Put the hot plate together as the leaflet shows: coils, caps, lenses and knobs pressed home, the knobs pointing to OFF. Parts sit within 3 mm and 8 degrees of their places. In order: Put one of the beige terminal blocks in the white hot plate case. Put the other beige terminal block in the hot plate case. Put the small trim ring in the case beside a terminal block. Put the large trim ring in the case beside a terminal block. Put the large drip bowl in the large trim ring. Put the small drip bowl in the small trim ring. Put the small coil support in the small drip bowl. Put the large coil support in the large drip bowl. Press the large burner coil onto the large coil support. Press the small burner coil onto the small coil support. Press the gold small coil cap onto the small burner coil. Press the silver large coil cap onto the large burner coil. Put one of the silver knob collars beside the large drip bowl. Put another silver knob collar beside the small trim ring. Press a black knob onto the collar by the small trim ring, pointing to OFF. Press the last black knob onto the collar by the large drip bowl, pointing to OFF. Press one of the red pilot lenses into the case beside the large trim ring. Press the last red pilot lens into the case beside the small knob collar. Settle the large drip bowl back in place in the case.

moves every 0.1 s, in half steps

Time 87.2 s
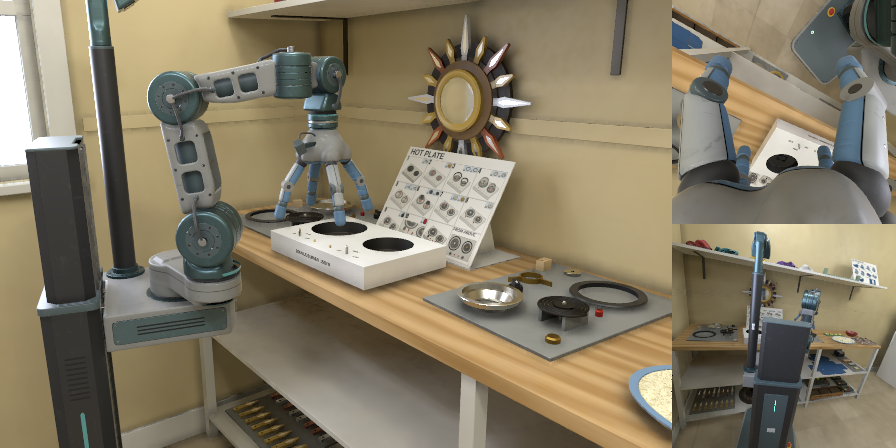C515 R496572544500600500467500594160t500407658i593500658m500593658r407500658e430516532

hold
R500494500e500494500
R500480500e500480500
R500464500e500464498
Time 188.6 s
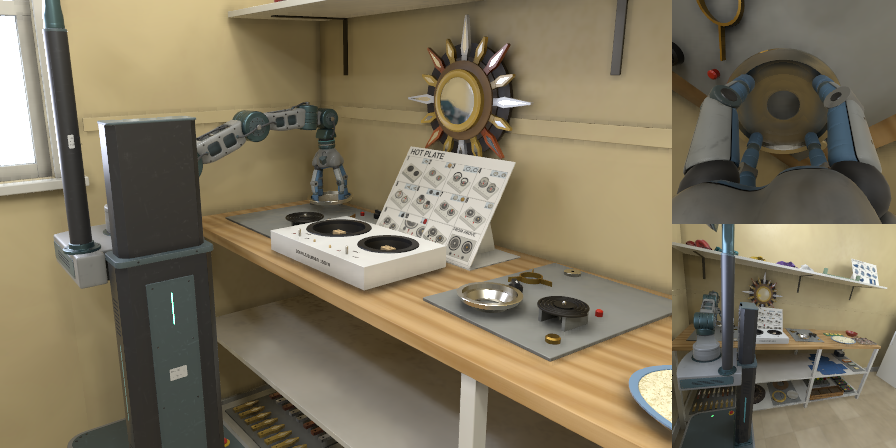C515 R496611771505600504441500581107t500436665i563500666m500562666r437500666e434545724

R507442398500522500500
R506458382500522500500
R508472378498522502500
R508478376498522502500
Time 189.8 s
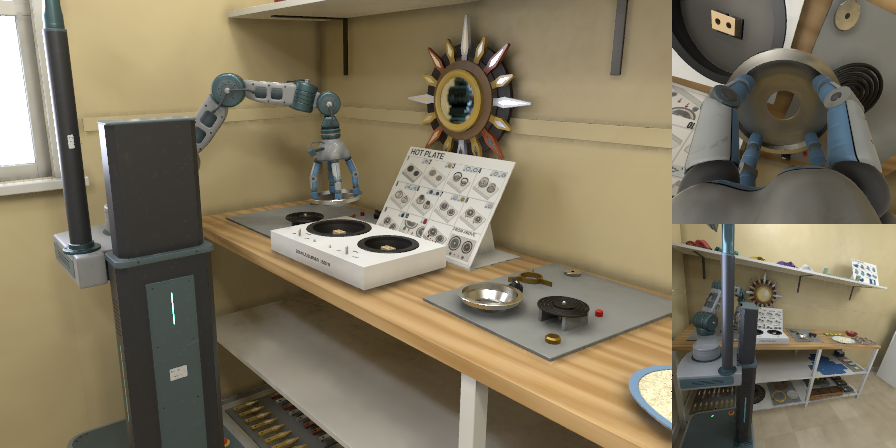C515 R501594694507600501488500599107t500436665i563500666m500562666r437500666e426518689

R508502376500522500500
R508508378498522500500
R506522392498522500500
R507536412500522500500
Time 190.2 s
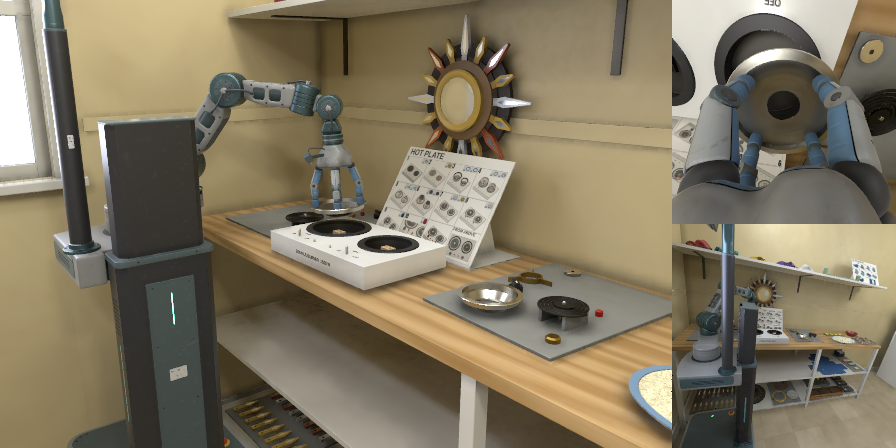C515 R503596668506600500504500600107t500436665i563500666m500562666r437500666e428518678

R503540446500518500500
R502538474500514500500
R500524494498508500500
hold
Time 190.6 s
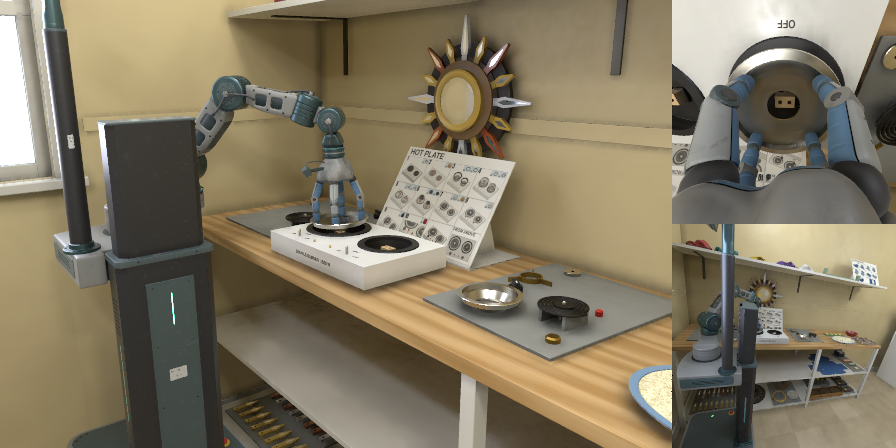C515 R503604661506600499514500599107t500436665i563500666m500562666r437500666e431520675

hold
hold
hold
R500500500
R498502500
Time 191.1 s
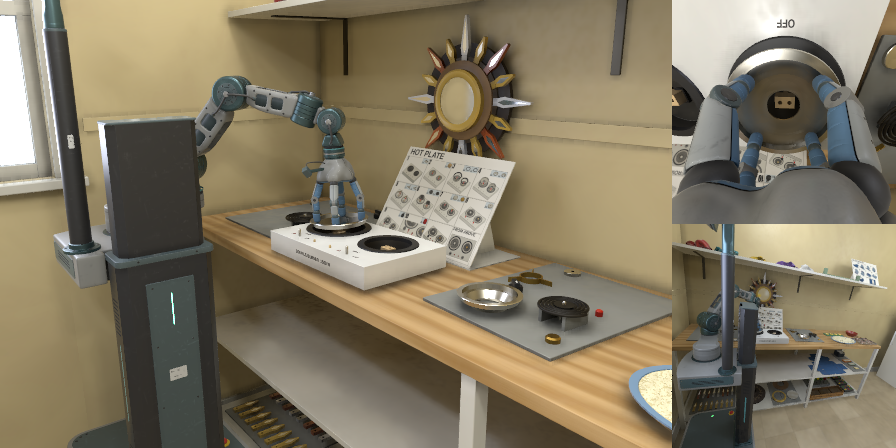C515 R503604661506600499514500599107t500436665i563500666m500562666r437500666e431520675

R496506502
R496508502
R498508502
R498508500
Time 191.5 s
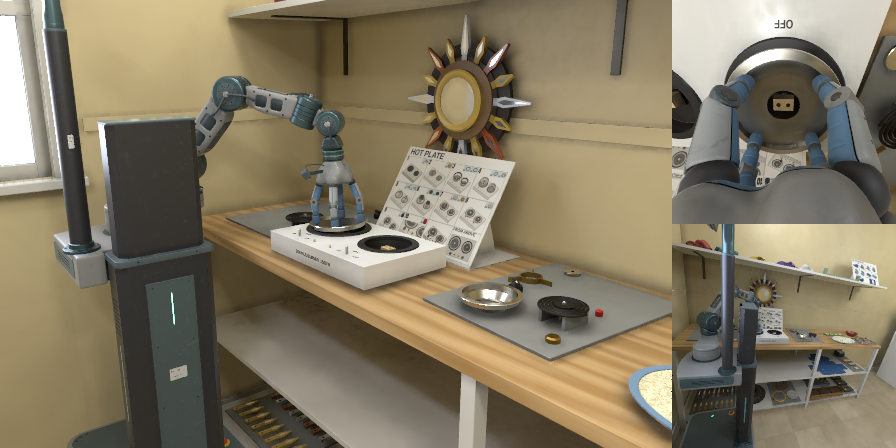C515 R503605661506600499514500599107t500436665i563500666m500562666r437500666e431520675

R498508500
R500508500
R500508500
R500508500
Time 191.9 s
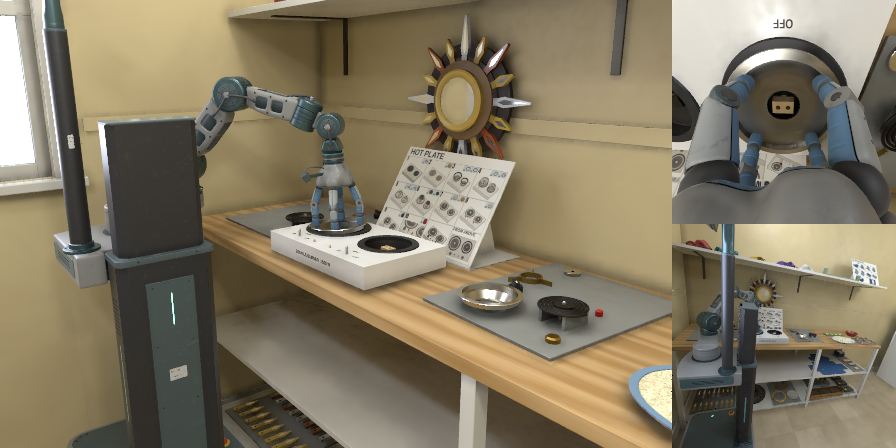C515 R503608661506600499514500599107t500436665i563500666m500562666r437500666e431521675

R500508500
R500508500
R500508500
R498508500
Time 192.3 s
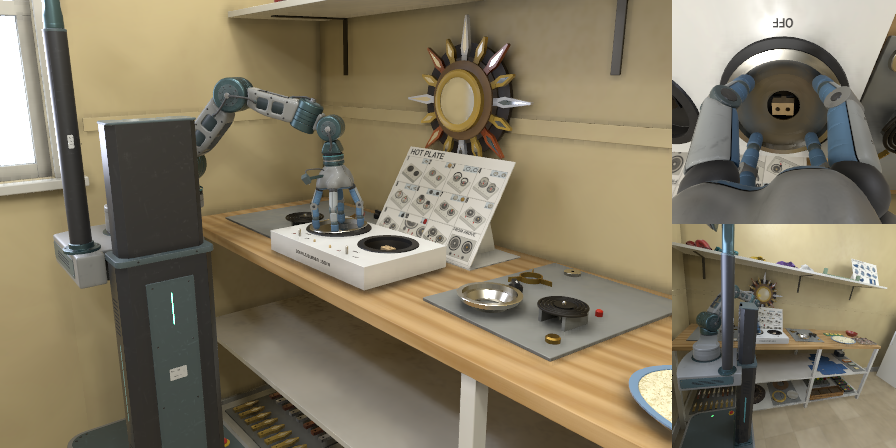C515 R503609661506600499514500599107t500436665i563500666m500562666r437500666e432521675

R500500500
hold
hold
hold
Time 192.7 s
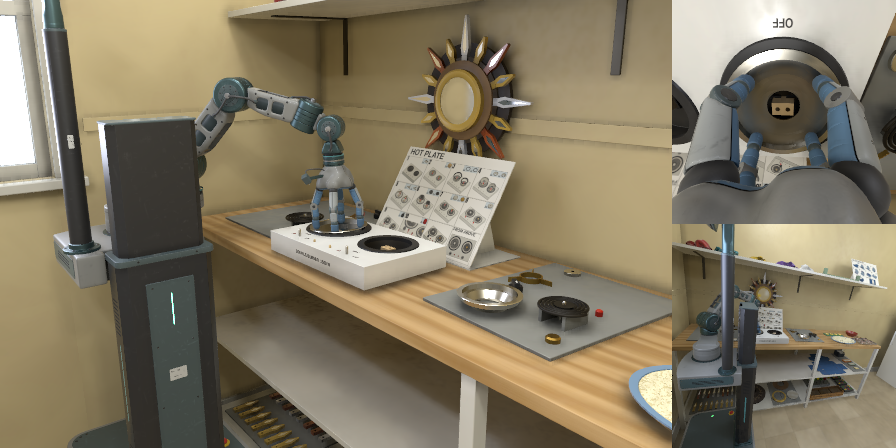C515 R503609661506600499514500599107t500436665i563500666m500562666r437500666e432521675

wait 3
R500502500
R500506500
R500508500
R500510500
R500510500
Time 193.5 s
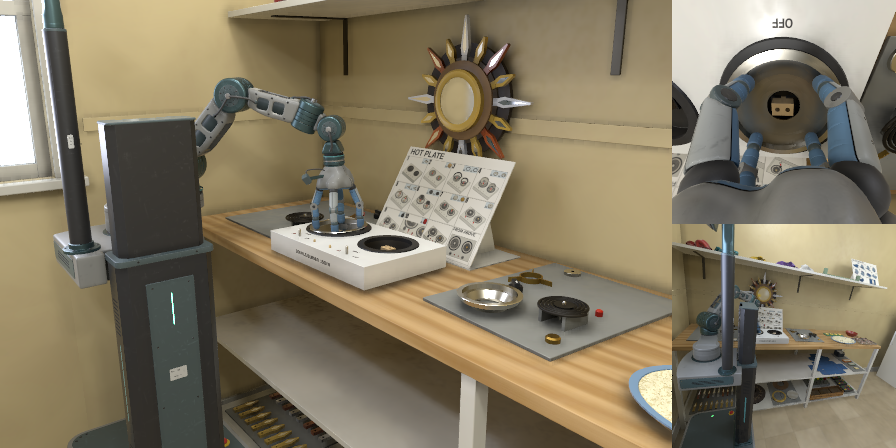C515 R503609661505600499514500599107t500436665i563500666m500562666r437500666e432521675

hold
hold
R500510500t500475489i531500487m500532487r468500487
R500512500t500482491i522500490m500523490r478500490
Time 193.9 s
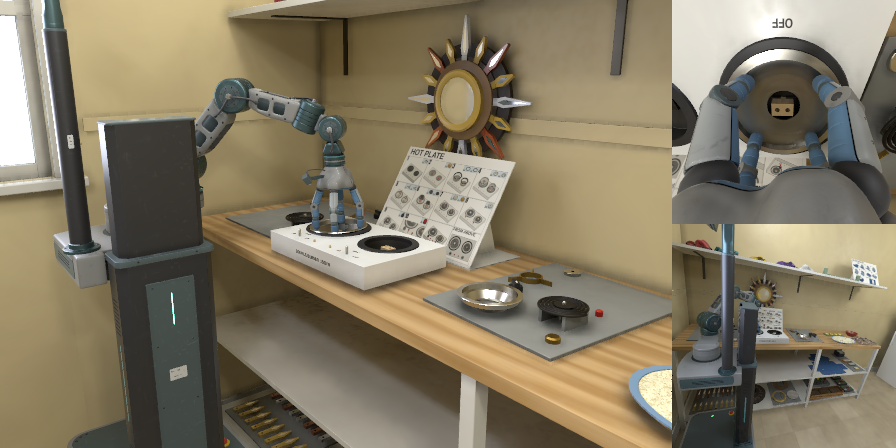C515 R503609661504600499514500599107t500436664i563500665m500562665r437500665e433522675

R500512498t500487493i517500492m500519492r482500492
R498508498t500499497i507500495m500508495r492500495
R500508498t500506498i499500497m500500497r499500497
R500508498t500501499i495500498m500496498r503500498
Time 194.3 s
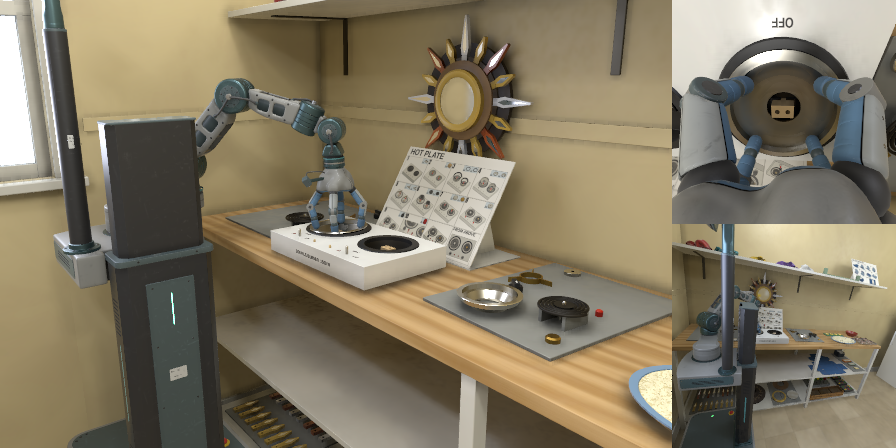C515 R503611661505600499514500599107t500437658i563500658m500563659r436500659e433522675

Rt500504500i497500500m500498499r501500499
Rt500503500i496500500m500496499r503500499
Rr504500499
Rt500512498i479500497m500480497r520500497
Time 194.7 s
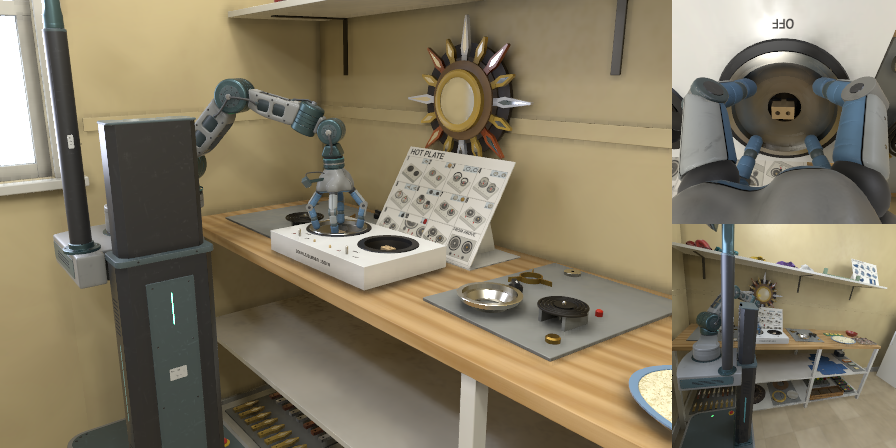C515 R503611661505600499514500599099t500441658i561500657m500559657r439500658e433522675

Rt500525495i460500491m500462491r538500492
Rt500498500i500500501m500503500r498500500
Ri514500502m500515502
hold
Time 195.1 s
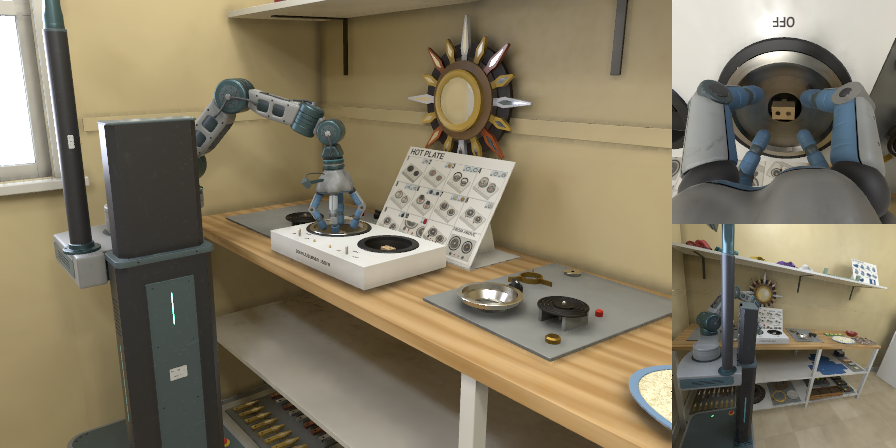C515 R503611661506600499514500599081t500447657i548500657m500548656r452500657e432522675

Rr490500501
hold
R498494500i505500500
R496474502
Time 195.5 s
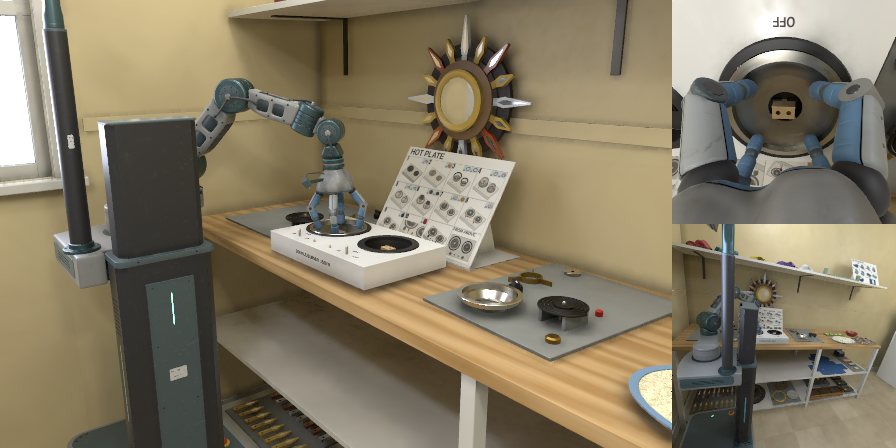C515 R503611661506600499514500599097t500442657i556500657m500558657r442500657e432522675

R488458516t500492500i512500500m500508500r492500500
R465456552502500502500t500480500i520500500m500520500r480500500
R441466587502500504500t500474500i525500500m500526500r474500500
R429484607500500506500
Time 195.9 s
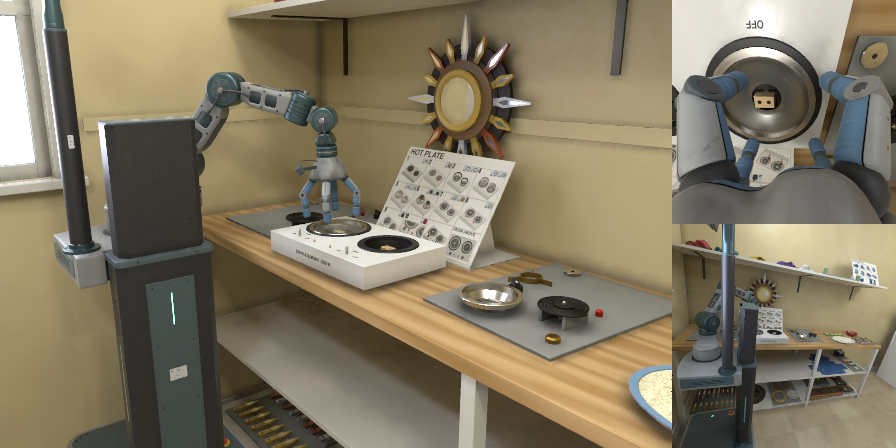C515 R496603671505600500514499599131t500424658i575500658m500574658r426500658e424517681

R427502607500498506500
R435512595500498506500
R447512577502500506500
R461508557
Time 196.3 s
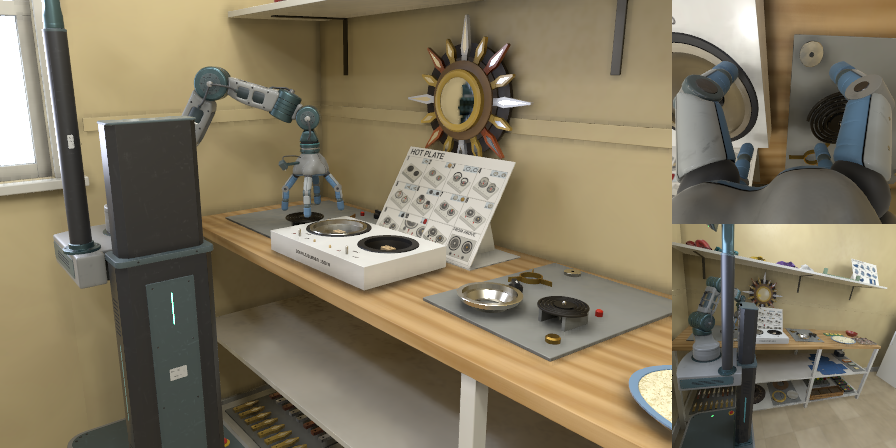C515 R482604691502600500514500599151t500415658i585500658m500585658r415500658e414513691

R475506536
R488504516500498502500
hold
R502500500
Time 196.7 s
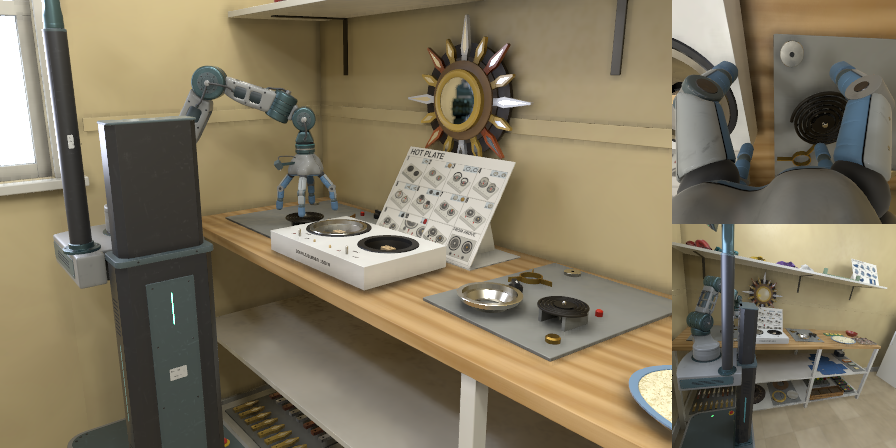C515 R479605696501600500513500599151t500415658i585500658m500585658r415500658e412513693

hold
hold
B498500500
B493500500
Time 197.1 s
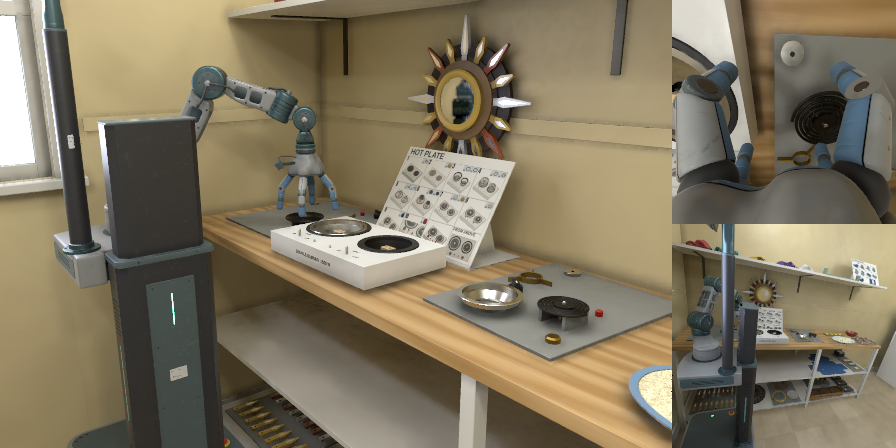C515 R479605695500600500513500599151t500415658i585500658m500585658r415500658e412513693

B487500500
B480500500
B474500499
B468500499
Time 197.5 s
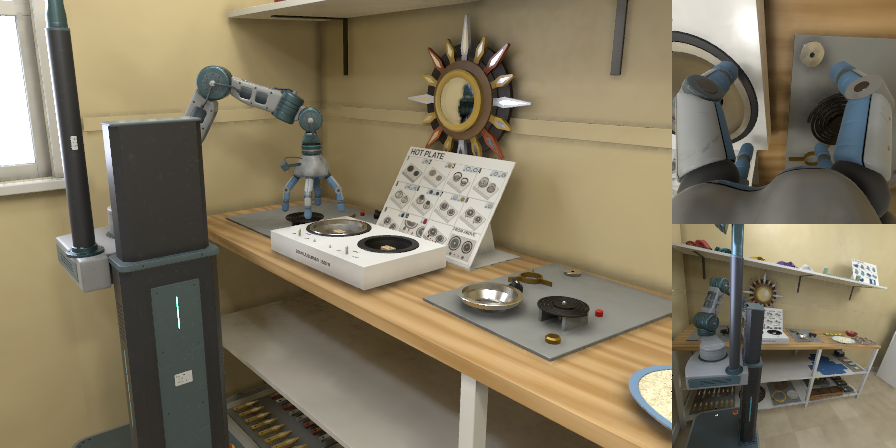C515 R485605687500600500513500599151t500415658i585500658m500585658r415500658e417513686

B463500499
B457500499
B452500499
B448500499
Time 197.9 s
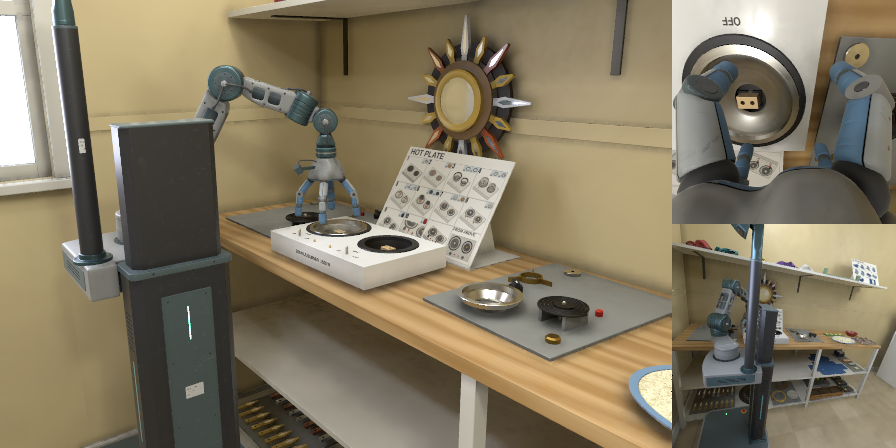C515 R497605671500600500513500599151t500415658i585500658m500585658r415500658e428513671

B444500499
B440500499
B436500499
B434500499
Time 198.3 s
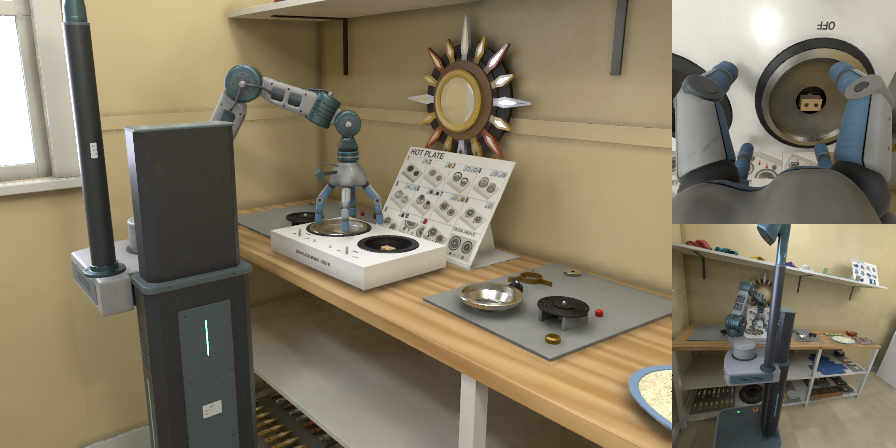C515 R512605649500600500514500599151t500415658i585500658m500585658r415500658e443513649

B432500499
B430500499
B428500499
B428500499
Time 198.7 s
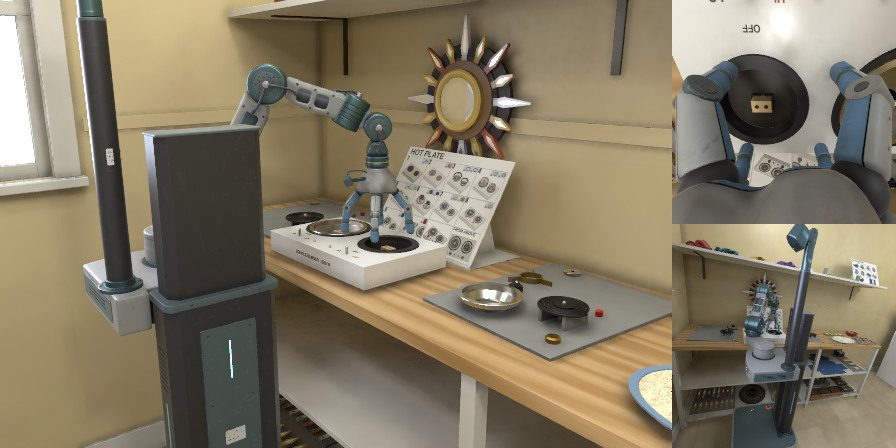C515 R531605623500600500514500599151t500415658i585500658m500585658r415500658e461513624

B428500499
B429500499
B430500499
B432500499
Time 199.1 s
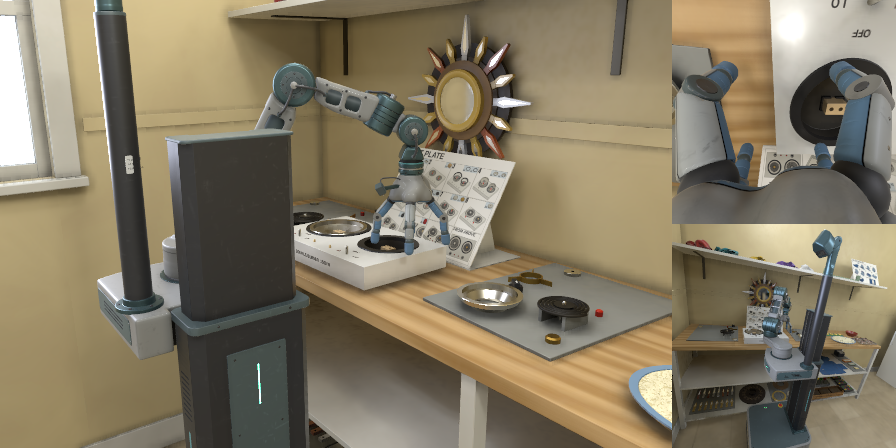C515 R549605597500600500514500599151t500415658i585500658m500585658r415500658e479513598

B434500499
B436500499
B439500499
B443500499
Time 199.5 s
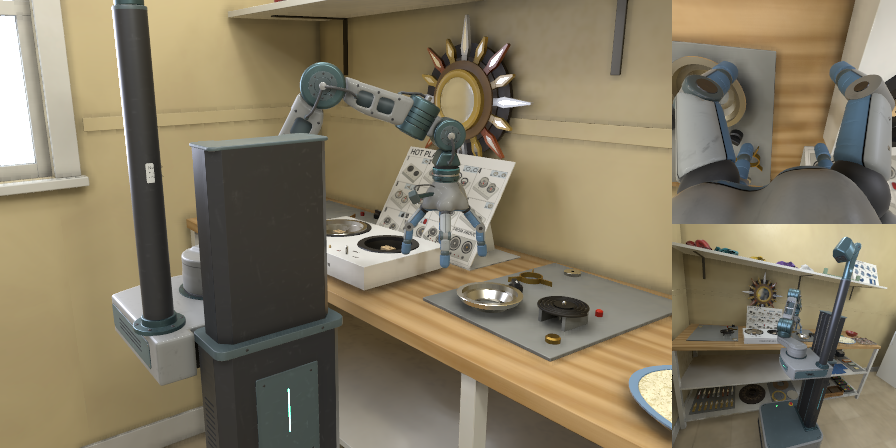C515 R565605573500600500515500599151t500415658i585500658m500585658r415500658e496513574

B448500500
B453500500
B457500500
B462500499
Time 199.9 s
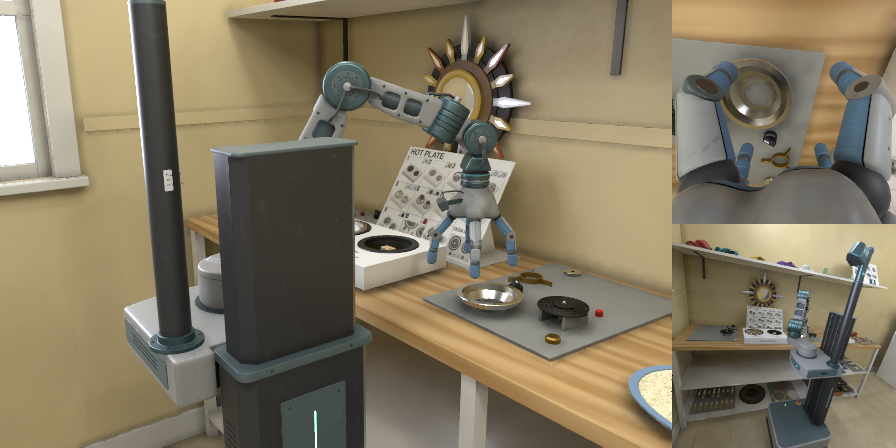C515 R576605556500600500515500599151t500415658i585500658m500585658r415500658e508513556

B468500499
B474500500
B480500500
B486500500
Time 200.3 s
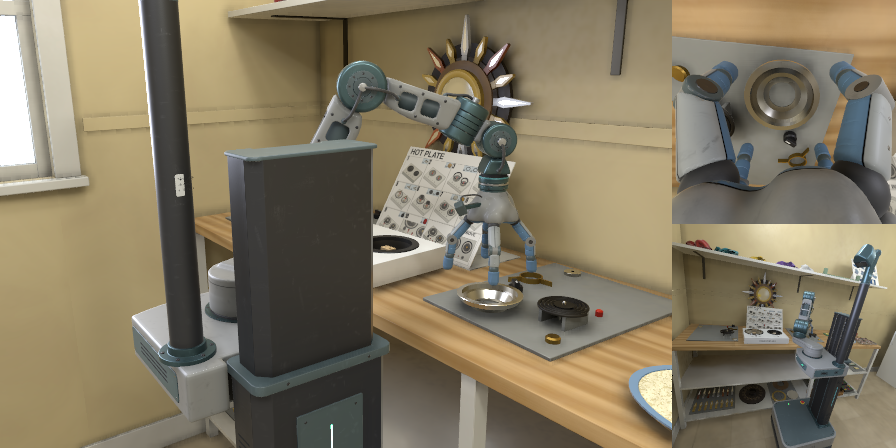C515 R582605548500600500515500599151t500415658i585500658m500585658r415500658e515513546

B493500500
hold
hold
hold
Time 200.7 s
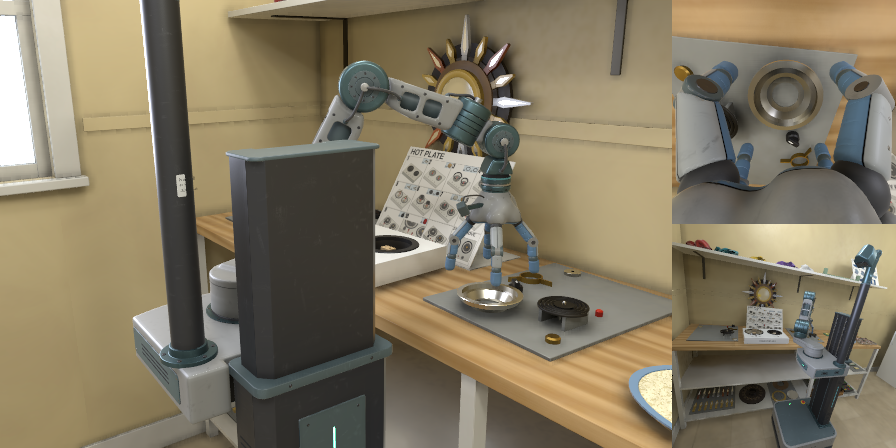C515 R583605547500600500515500599151t500415658i585500658m500585658r415500658e516513545

hold
R500516502
R498532504
R500540504
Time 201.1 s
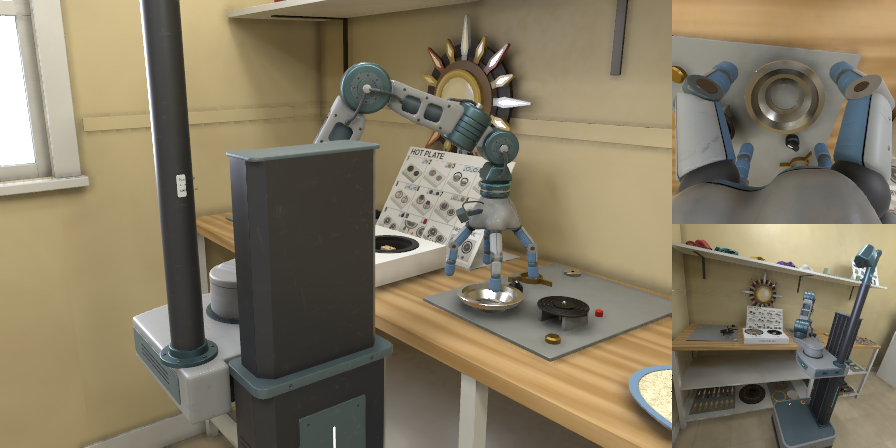C515 R583609547500600500515500599151t500415658i585500658m500585658r415500658e517514545

R500540502
R498542502
R498542502500500500500
R500536500
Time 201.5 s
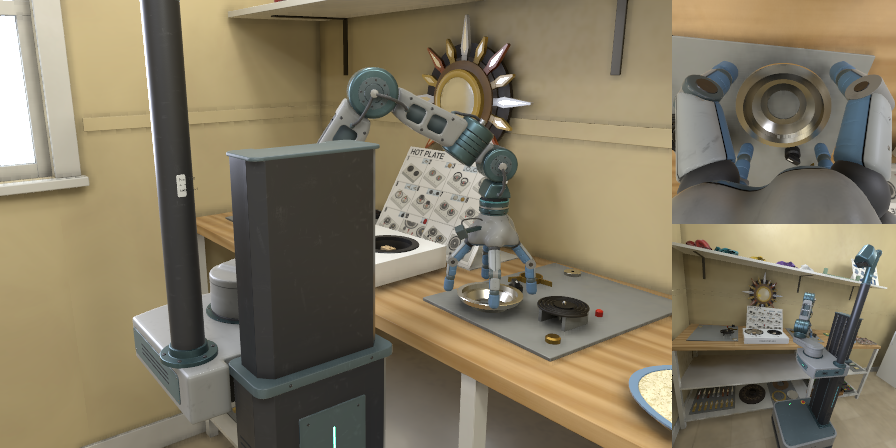C515 R583618548500600500515500599151t500415658i585500658m500585658r415500658e520516546

R500526500t500506500i494500500m500494500r505500500
R500514500t500512500i488500500m500488500r512500500
Rt500512500i488500500m500488500
R500502500t500510500i489500500m500490500r511500500
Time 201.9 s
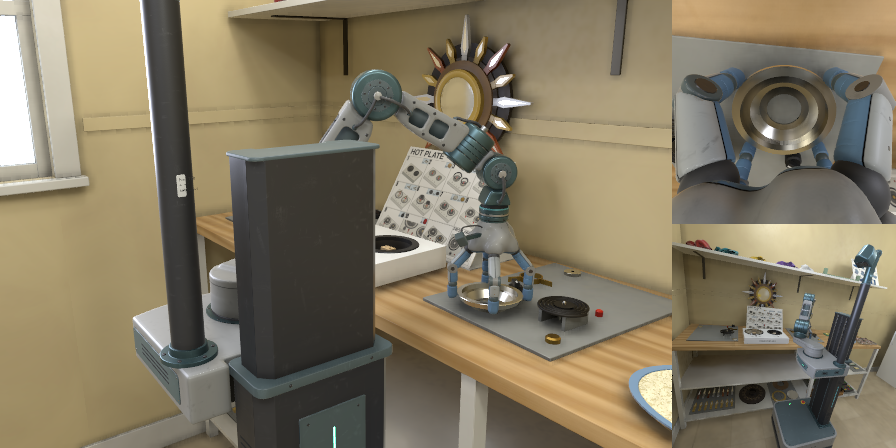C515 R583621548500600500515500599134t500424657i576500657m500577657r423500657e522517546

Rt500501501i498500501m500497501r502500501
Rt500504501i491500502m500490502r509500502
Rt500509502i484500503m500483503r516500503
hold
R500488500i485500502r515500502
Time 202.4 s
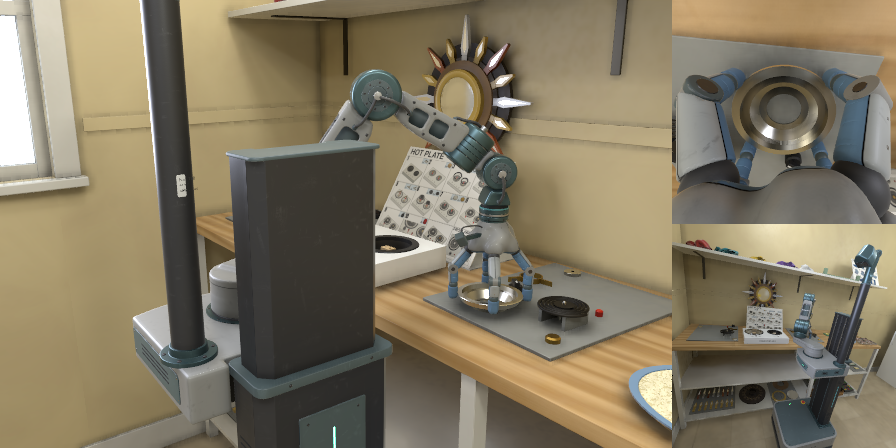C515 R583621548500600500515500599132t500424658i575500658m500576658r424500658e522517546

R500470500
R492442514m500485501
R476418534
R457418563
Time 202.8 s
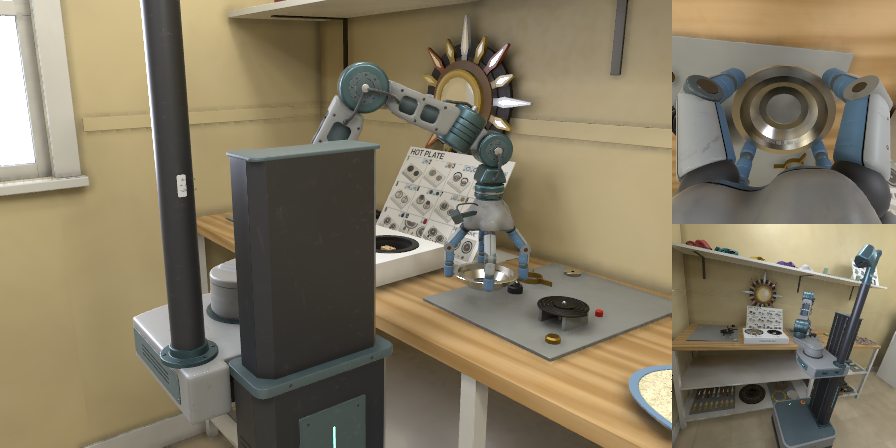C515 R580608552501600500515500599132t500424658i575500658m500576658r424500658e516514547

R441440585
R431466601
R429478605
R427486605
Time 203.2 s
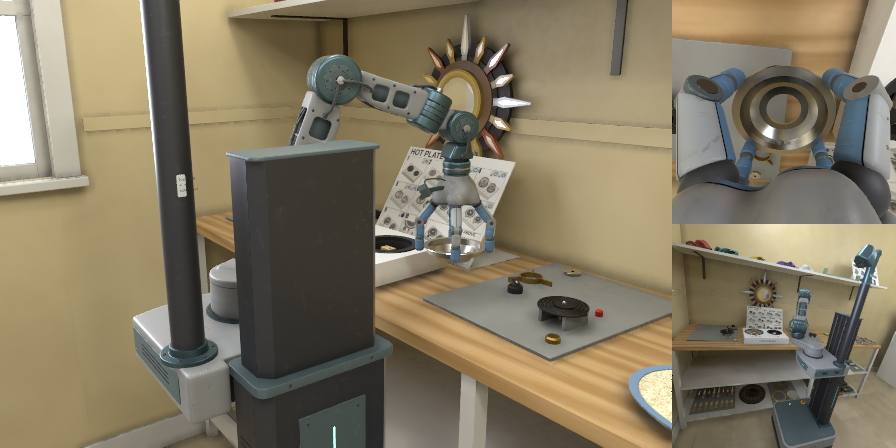C515 R566600573500600500515500599132t500424658i575500658m500576658r424500658e502510554

R427490605
R427492607
R427494607
R427498605
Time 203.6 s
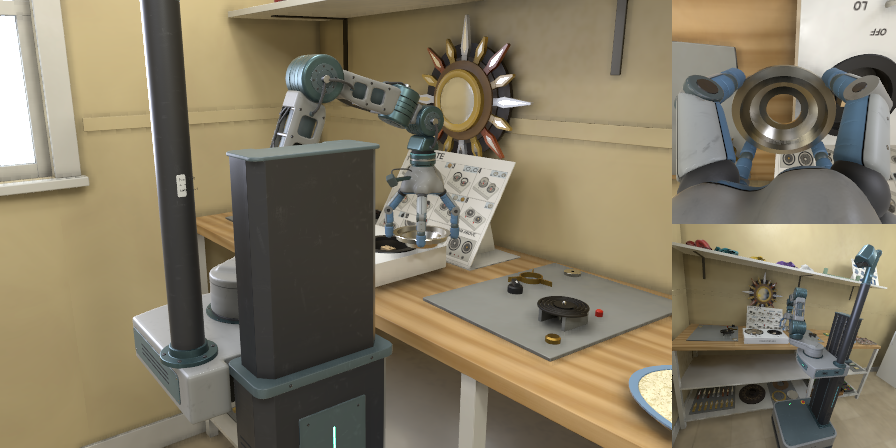C515 R550599596500600500515500599132t500424658i575500658m500576658r424500658e492509562

R429500605
R433506599
R441514587
R457520565
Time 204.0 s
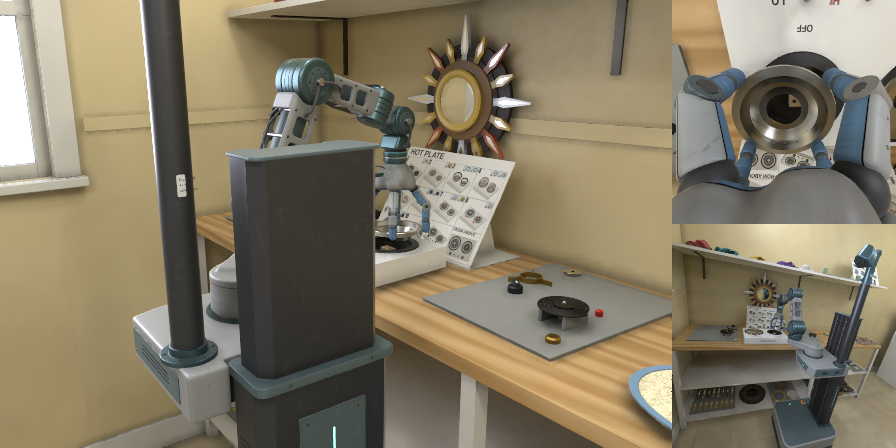C515 R537601615500600500515500599132t500424658i575500658m500576658r424500658e487511569

R475524538
R488522518
hold
hold
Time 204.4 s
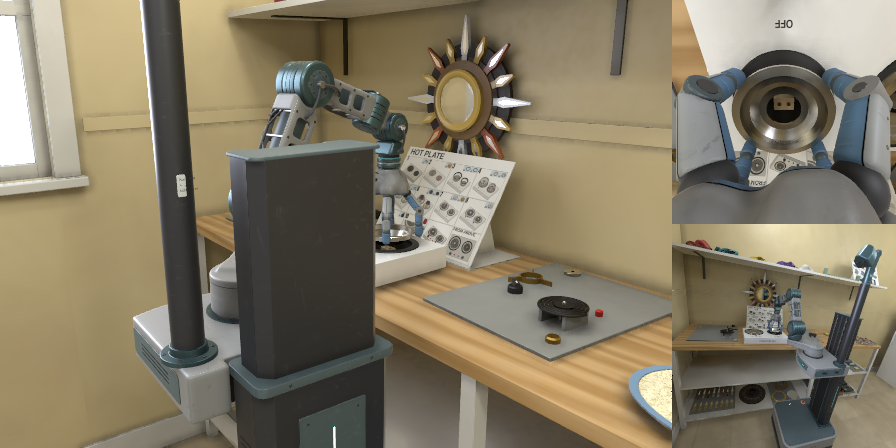C515 R535605619500600500515500599132t500424658i575500658m500576658r424500658e486512573

R500498498
hold
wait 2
R500502500
R498504500
